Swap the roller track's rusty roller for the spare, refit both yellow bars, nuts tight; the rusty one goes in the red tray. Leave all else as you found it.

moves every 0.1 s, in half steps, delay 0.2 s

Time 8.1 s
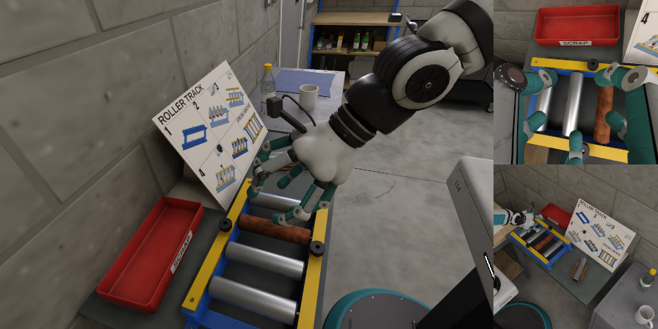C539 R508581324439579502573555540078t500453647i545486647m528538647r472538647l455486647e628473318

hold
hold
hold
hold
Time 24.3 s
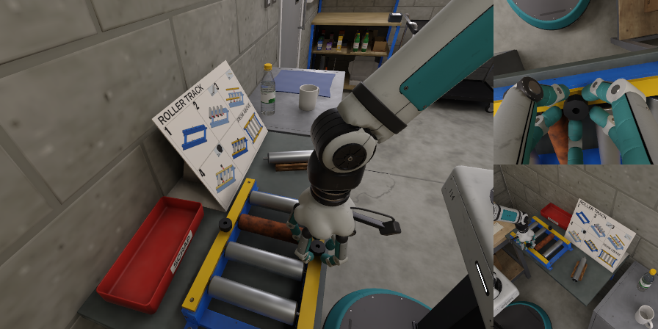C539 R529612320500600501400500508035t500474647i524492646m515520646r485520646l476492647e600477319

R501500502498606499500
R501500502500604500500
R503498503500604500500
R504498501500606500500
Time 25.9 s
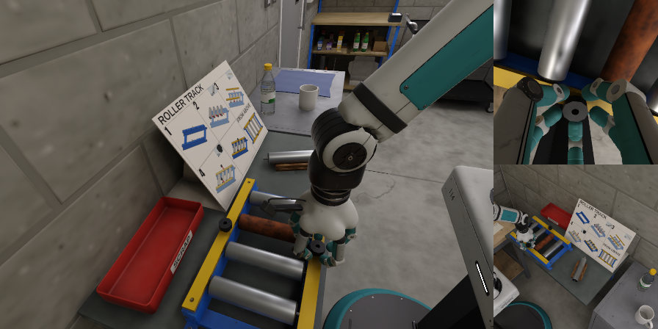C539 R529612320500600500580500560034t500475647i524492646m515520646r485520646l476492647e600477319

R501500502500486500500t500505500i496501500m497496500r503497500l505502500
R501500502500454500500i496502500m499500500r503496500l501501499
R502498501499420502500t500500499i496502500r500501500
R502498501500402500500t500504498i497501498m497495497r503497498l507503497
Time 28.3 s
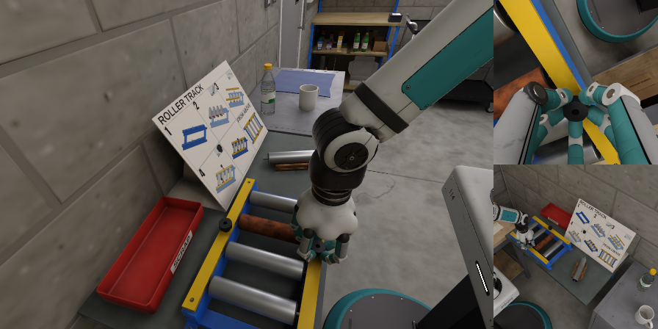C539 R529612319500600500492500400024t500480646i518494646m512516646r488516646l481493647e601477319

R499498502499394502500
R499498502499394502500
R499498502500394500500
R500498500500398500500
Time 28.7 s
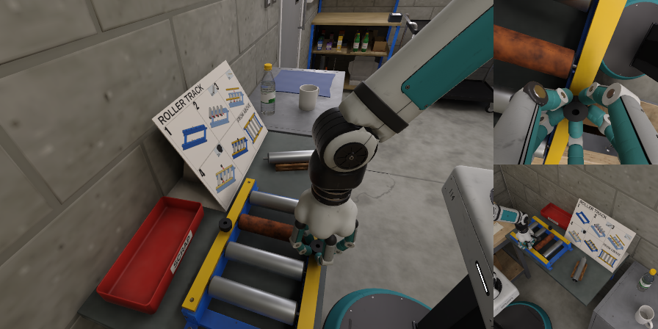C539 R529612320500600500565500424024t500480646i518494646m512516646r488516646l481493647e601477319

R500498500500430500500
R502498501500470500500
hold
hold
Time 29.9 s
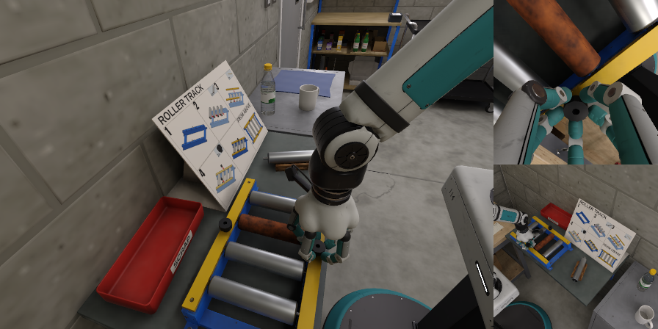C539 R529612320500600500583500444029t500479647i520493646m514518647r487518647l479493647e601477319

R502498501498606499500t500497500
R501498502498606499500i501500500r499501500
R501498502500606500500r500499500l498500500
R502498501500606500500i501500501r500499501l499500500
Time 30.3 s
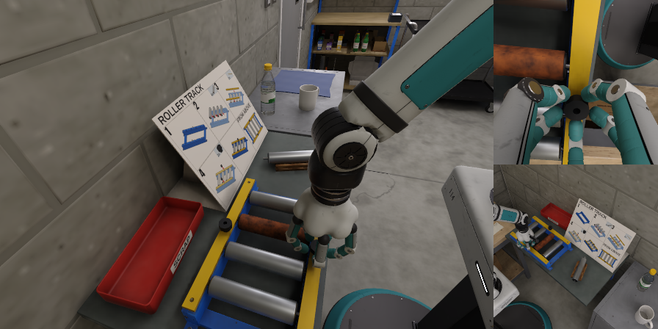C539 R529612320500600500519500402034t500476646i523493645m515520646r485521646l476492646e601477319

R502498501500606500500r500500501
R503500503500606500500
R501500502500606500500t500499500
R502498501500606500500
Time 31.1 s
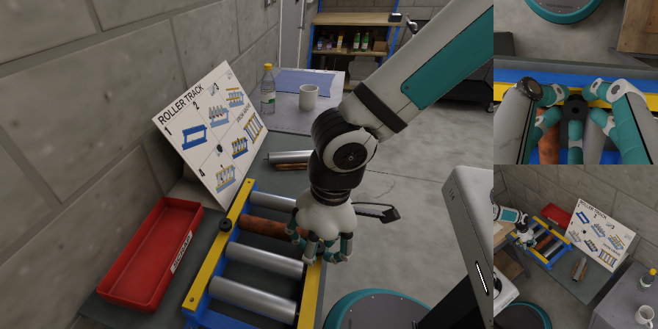C539 R529612320500600500404500473035t500474646i524493646m515521646r485520647l476492646e601477319

R502498501500604500500
R501498502499606502500
R503500503499606502500
R504500501500606500500
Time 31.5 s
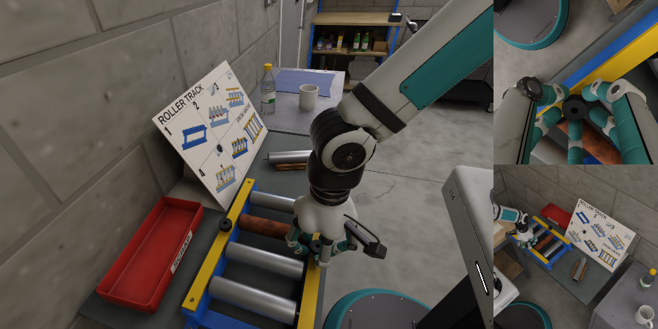C539 R528612320501600501413500549035t500474646i524493646m515521646r485520647l476492646e600477319

R502498501498606499500
R502498501500606500500
R501498502500606500500
R501498502500606500500
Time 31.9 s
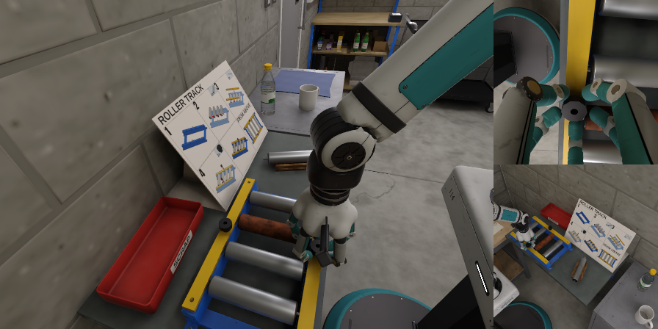C539 R529612320501600500483500599035t500474646i524493646m515521646r485520647l476492646e600477319

R501498502499606502500
R504498501499606502500
R504498501500602500500
R502498501500570500500
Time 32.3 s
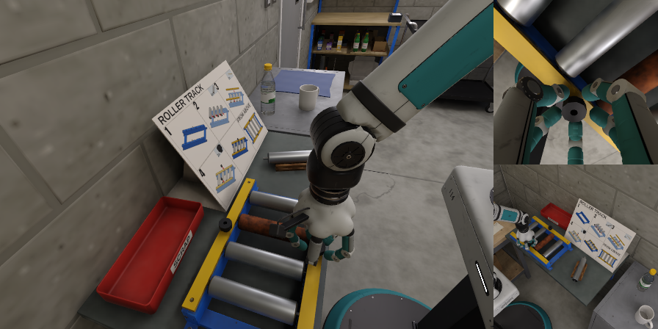C539 R528612320500600500558500581035t500474646i524493646m515521646r485520647l476492646e601477319

R502500501500528500500
hold
hold
R501498502500498500500t500501500i499500500r501499500l501500500
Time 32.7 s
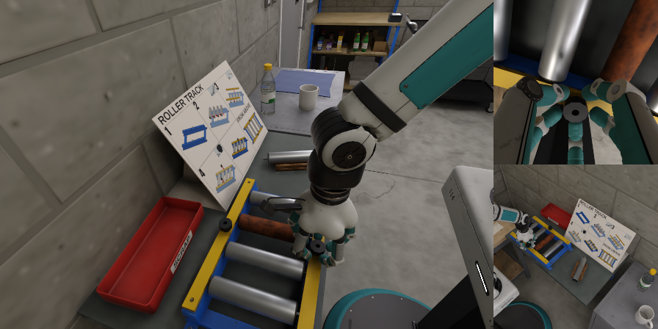C539 R529612320500600500581500559035t500474646i524493646m515521646r485520647l476492646e600477319

R501498502500496500500t500504500i496501500m498497500r503496500l504501500
R502498501500492500500t500504500m496494500l504502500
R502498501500486500500t500505500i495501500m498497500r503496500l504502500
R501498502500456500500t500505500i495501500m497496500r500500499l505502500
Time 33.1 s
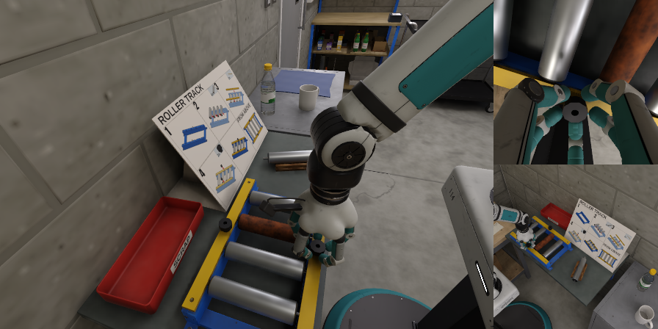C539 R529612320500600500579500562029t500478646i521493647m513518646r486518647l478493647e600477319

R501498502500422500500t500502500i495501500m500501500l501500500
R501500502500402500500t500504498i494502497m496494497r507493496l507503496
R503500503500396500500t500509495i489504493m492488493r512486493l514506492
R503498503500394500500t500513493i484505490m490485490r514483490l519508489
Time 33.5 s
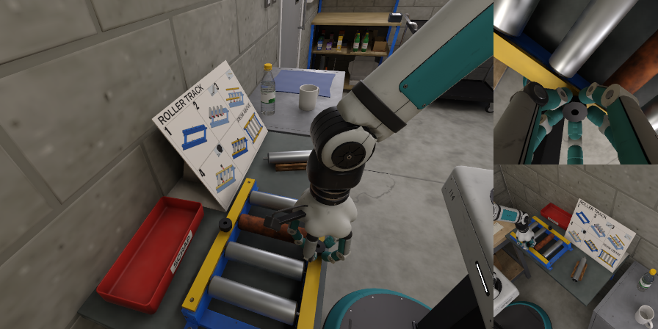C539 R528612319501600500539500592027t500479647i518494647m512517647r486518647l479492647e600477319

R501498502499394502500
R501498502499394502500r512485490
R501498502500394500500m489489492l518507490
R501498502500394500500r511485490
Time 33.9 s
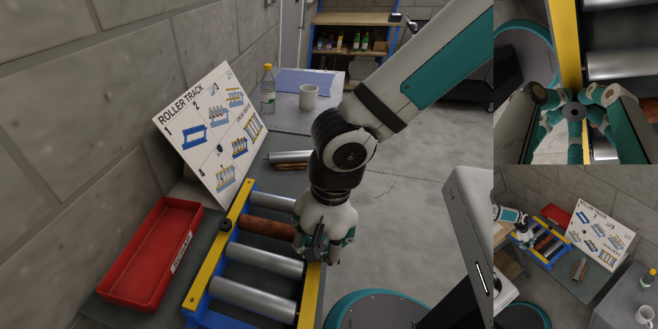C539 R529612319500600500462500593024t500480647i518493646m512514646r488516647l480493647e601477319

R501498502500394500500
R501498504500394500500
R501498504500394500500
R499498504500394500500
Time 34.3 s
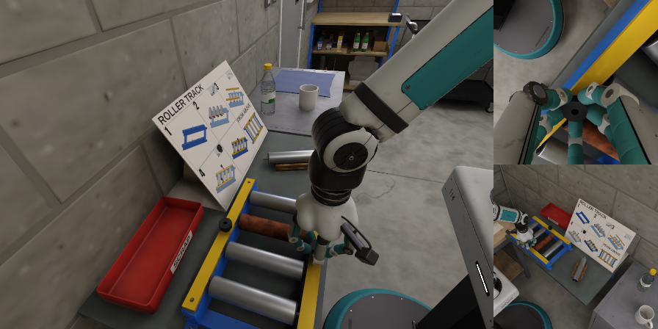C539 R529612319500600500408500538024t500480647i518494646m512515646r488516647l480493646e601477319

R499498504500394500500
R499498504500394500500
R499498504499394502500
R499498504499394502500t500513492i484506490m488489491r510485490l517506490
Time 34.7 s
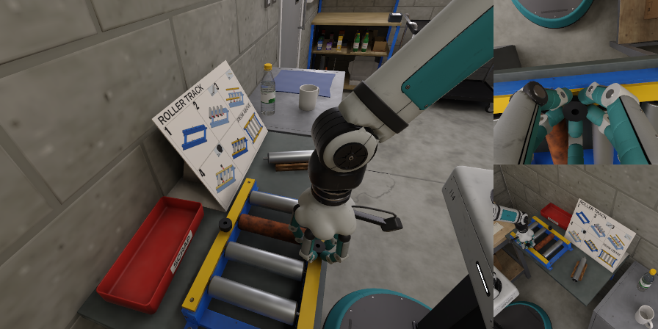C539 R529612319501600500408501461024t500480647i518494646m512515646r488516647l481493646e601477319

R499498504500394500500
R497498503500394500500
R497498503500394500500
R498496501499394502500
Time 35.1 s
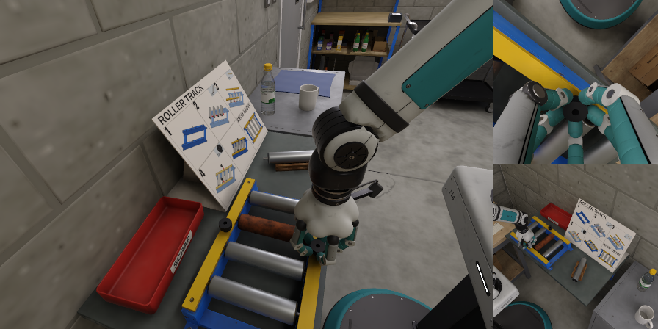C539 R529612319500600500454500411024t500480646i518494646m512516646r488516647l481493646e601477319

R498496501499394502500
R498496501501394502500
R498496501501394502500
R498496501500394500500
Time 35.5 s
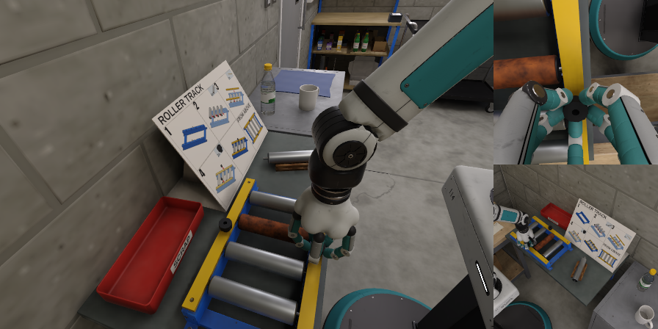C539 R529612320500600500540500408024t500480646i518495646m512516646r487516646l481493646e601477319

R498496501500394500500t500512494i483504490m488488491r511485490
R499496502499398502500
R499496502499430502500
R500498500499470502500
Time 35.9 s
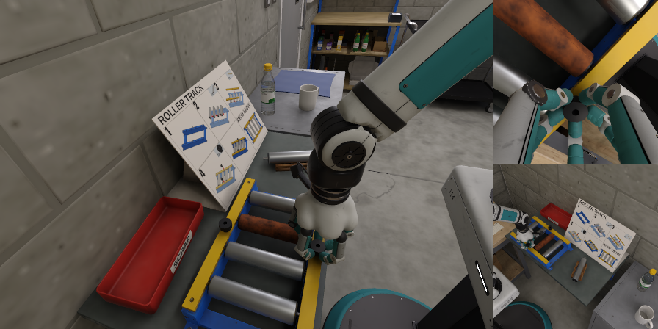C539 R529612320501600500589499454024t500480646i518495646m512516646r487517647l481493646e600477319

hold
hold
R500496500500504500500t500510495i486503492m489490493r510487492l514506492
R500496500500506500500t500504498i494501497m495496497r504494497l506503497
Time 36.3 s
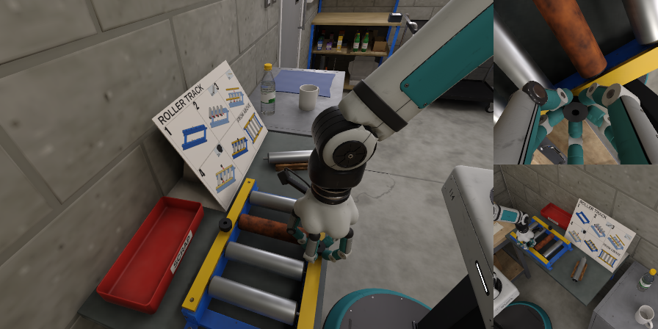C539 R529612320500600500597500475024t500480646i518495646m512516646r487517647l481493646e601477319

R500498500500508500500t500499500i500501500m500501500r499500500l500499500
R500498500499516502500i501500500l500499500
R500498500499546502500t500499500m500501500r499500500l500499500
R501498502500580500500i500500499r500500499l499499499
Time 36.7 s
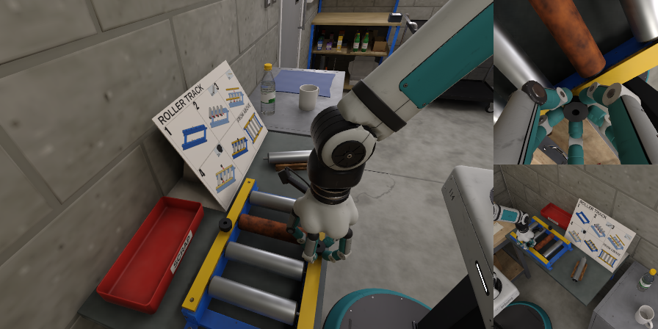C539 R529612320500600500595500469028t500479646i520494647m514517647r486518647l480493647e601477319

R501498502500598500500t500498499i501500499m500501499r499501499l498499499
R502498501500604500500t500498500i502500499m500502499r498502499l497499500
R502498501500606500500
R502500501500606500500i502500500m499501499r499501500
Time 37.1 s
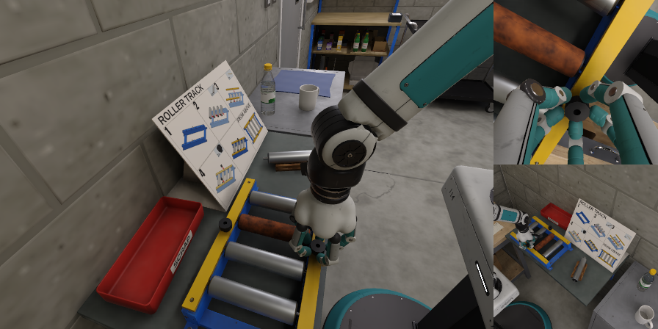C539 R528612320500600500563500423030t500478646i521493646m515519647r486519646l479492646e601477319

R502500501500606500500i501500500
R504498501500606500500
R503498503500606500500i499500500m500500501
R501498502500606500500
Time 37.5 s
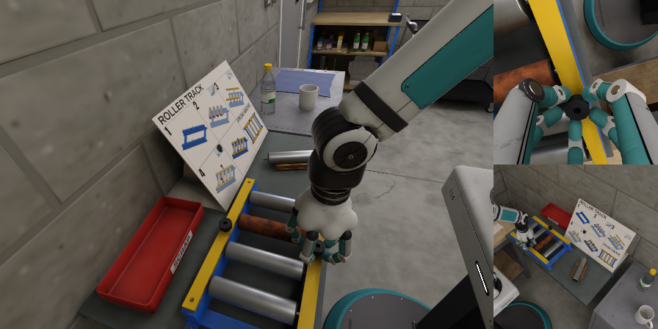C539 R528612319500600500490500401033t500477646i523493646m514520645r485520646l477492646e601477319

R501498502500606500500t500499500i500499500
R502498501498606499500m501500500
R502500501498606499500i501500500
R501500502500606500500t500499500
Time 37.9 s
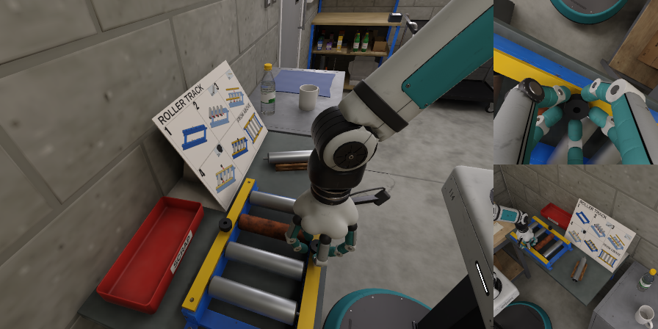C539 R529612320500600500416500446033t500476646i523492646m514520646r485520646l477492646e601477319

R501498502500606500500
R502498501500606500500l499500500
R504498501500606500500
R504498501500604500500
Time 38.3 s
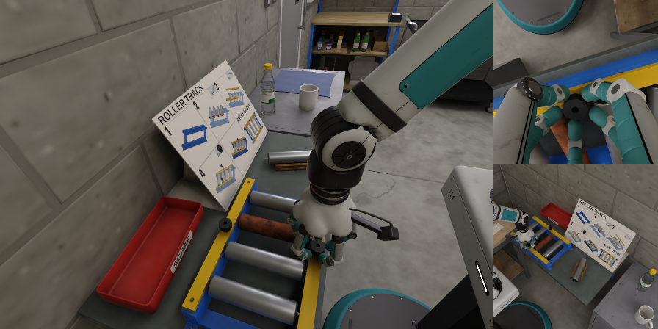C539 R528612320500600500402500522034t500475646i524492646m515520646r485520646l477492646e600477319

R501498502500604500500
R501498502500606500500
R502498501499606502500
R502498501499606502500
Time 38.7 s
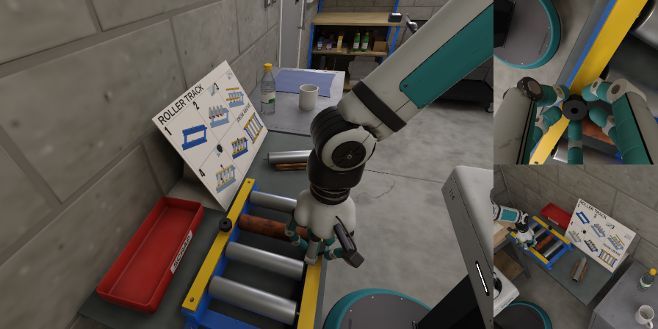C539 R529612320501600500446500584034t500475646i524492646m515520646r485520646l476492646e600477319

R502498501500606500500
R501500502500606500500
R501500502500606500500
R504498501500606500500
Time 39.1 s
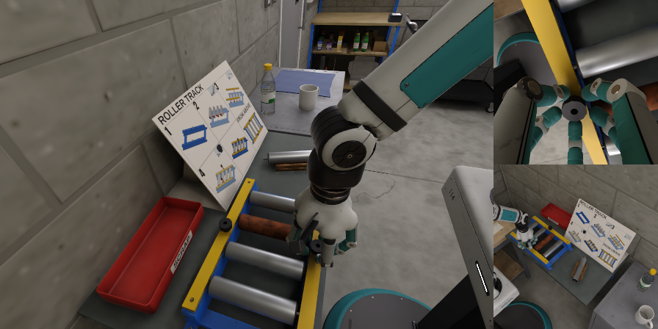C539 R528612320500600500522500598034t500475646i524492646m515520646r485520646l476492646e601477319

R504498501500602500500
R504498501500570500500
R501498502500528500500
hold
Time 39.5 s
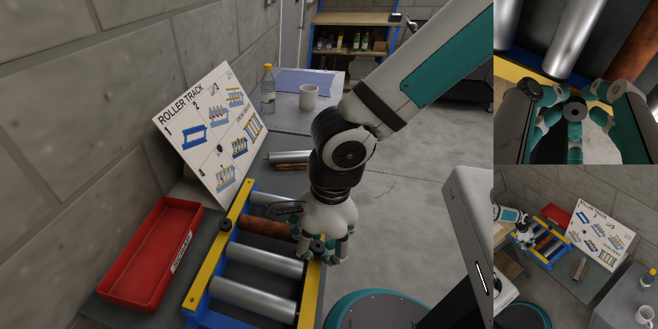C539 R529612320500600500579500561034t500475646i524492646m515520646r485520646l476492646e601477319

hold
Rr501500500
R502500501500496500500t500504500i497501500m497497500r503497500l504502500
R502500501500492500500
R502498501499486502500t500504500i496501500m497496500r503497500l504502500
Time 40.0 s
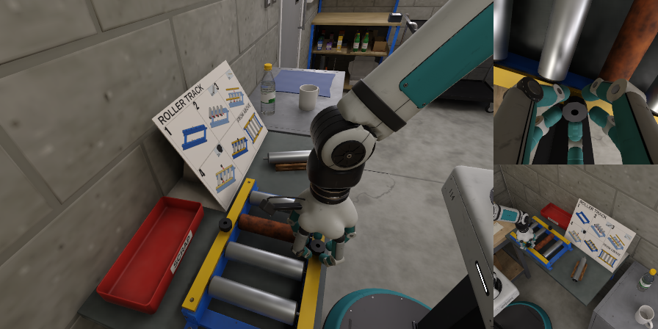C539 R528612320500600500580500560034t500475646i524492646m515520646r485520646l476492646e601477319

R502498501499456502500t500504500i496501500m497496500r500501500l500501500
R501498502500422500500t500504501i496501501m500499500
R501498502500402500500t500499500i496501500m501500499
R504498501500396500500t500503498i496501498m497494497r504495498l507502497
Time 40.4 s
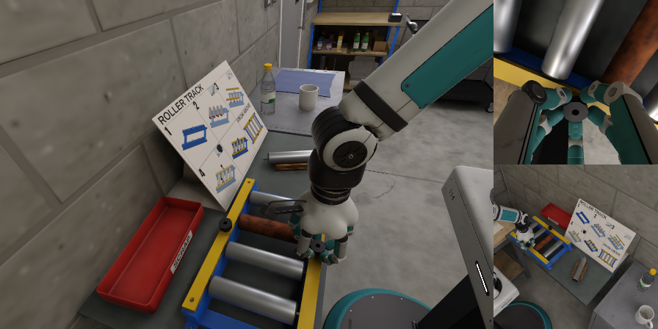C539 R529612319500600500569500572028t500479647i520494646m512518647r486519647l479493647e601477319

R503498503500394500500t500508495i491503494m492489494r508489494l514505493
R503498503500394500500t500513493i485504490m489485491r511484491l519506490
R503498503500394500500t500514493m489486491l519507490
R503498503500394500500
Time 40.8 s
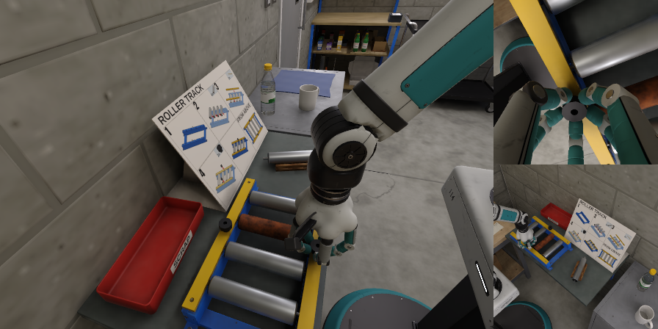C539 R528612319500600500491500600024t500480647i517494646m511515646r487518646l479493646e601477319

R503498503500394500500m489488491r509487492
R503498503500394500500
R501498504500394500500
R501498504500394500500
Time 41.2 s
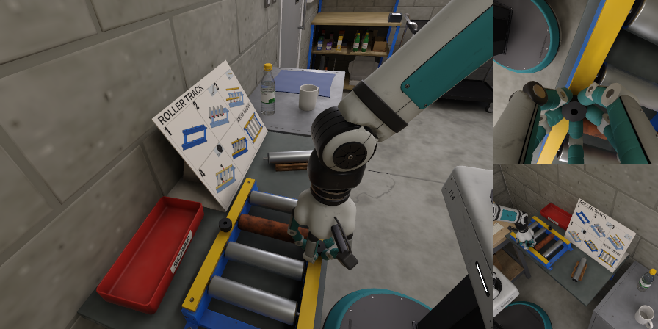C539 R529612319500600500423500564024t500480647i517494646m512514646r488517646l480493646e601477319

R501498504500394500500
R501498504500394500500
R499498504500394500500m488488491r508486492l518505490
R499498504499394502500
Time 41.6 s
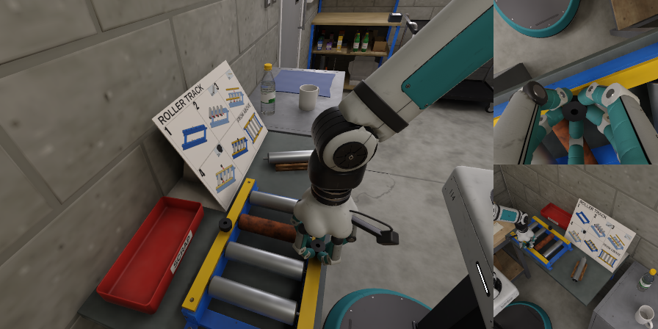C539 R529612319500600500400500500024t500480646i518494646m512514646r488517646l480493646e601477319

R498496506499394502500
R498496506499394502500
R497498503502394501500
R497498503502394501500
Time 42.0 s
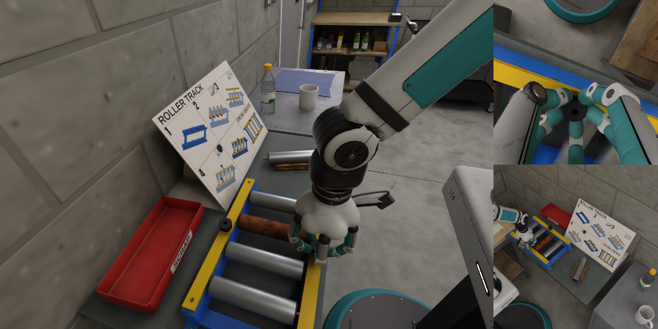C539 R529612319500600500430500429024t500480646i518494646m512514646r488517646l480493646e601477319

R497496503499394502500
R497498503499394502500
R497498503499394502500i485503492m487487490r507485491l518504490
R496496501500394500500
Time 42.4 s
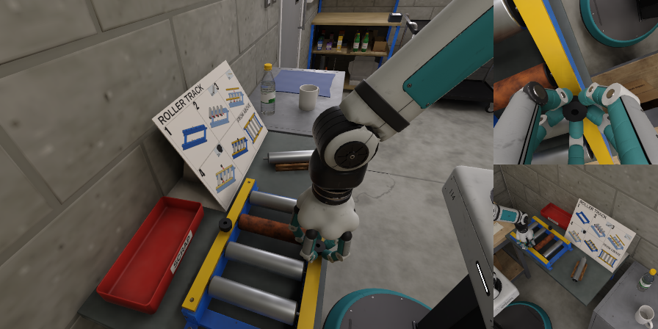C539 R529612320500600500511500401024t500480646i518494646m512514646r488517646l480493646e601477319

R496496501500394500500
R498498501499394502500
R498498501499396502500
R498496501499430502500
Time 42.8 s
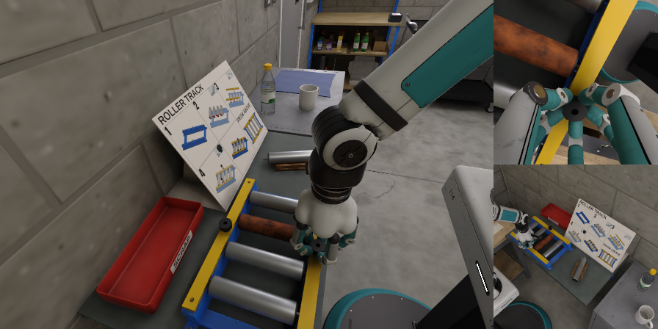C539 R529612320501600500572499430024t500480646i517494646m512515646r487517646l480493646e601477319

R498492499499472502500
R500490500t500514492i486502493r509486492
R500492500
hold
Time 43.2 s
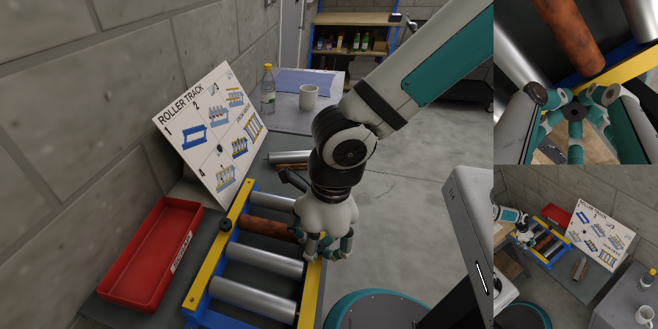C539 R529611320500600500597500475024t500480646i517494646m512515646r487517646l480493646e602477319

hold
R500484500
R499472502
R499462510499514504500
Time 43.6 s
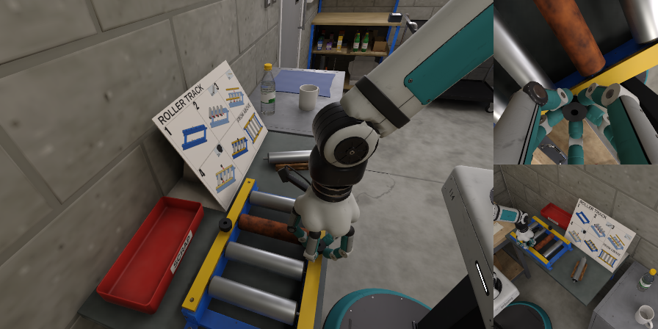C539 R529611320500600500597500475024t500480646i517494646m512515646r487517646l480493646e602477319

R500462523500530508500i487502493r509485491l519503490
R500474541498552514500
R499488553497570518500
R495494559496578522500
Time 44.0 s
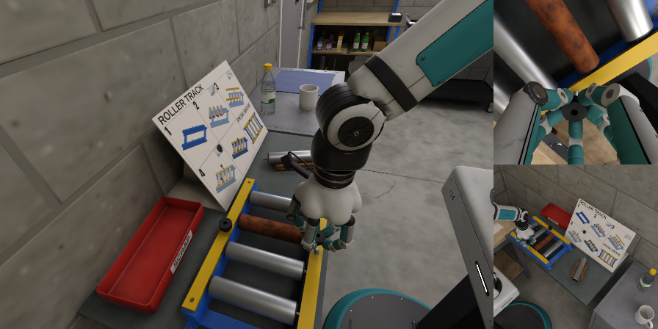C539 R528604322497600500594503465024t500480646i517494646m511515646r487517646l480493646e608476319

R495494559494580523500
R497496559492580523500
R497496559492578523500
R497496559490578524500
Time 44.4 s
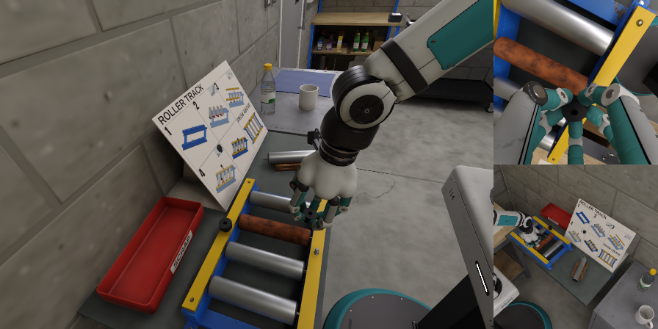C539 R527602334482598502560512421024t500480646i517494646m511515646r487517646l480493646e615475320

R497494559487578526500
R499496558486576523500i488502494
R502496554484576521500
R509498554481576516500
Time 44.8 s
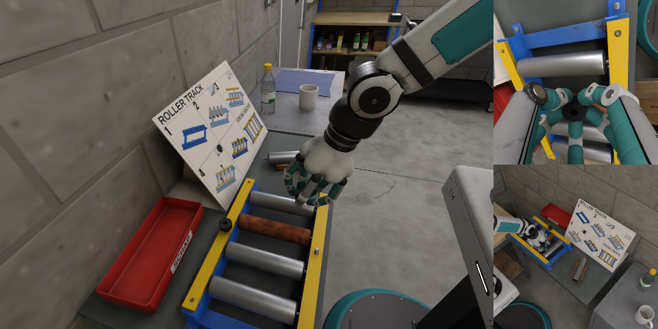C539 R525601348467594510496509400024t500480646i517494646m511515646r487517646l480493646e619475319

R515498553477574510500
R522500551474576504500
R527502548474576497500
R531502547473576493500
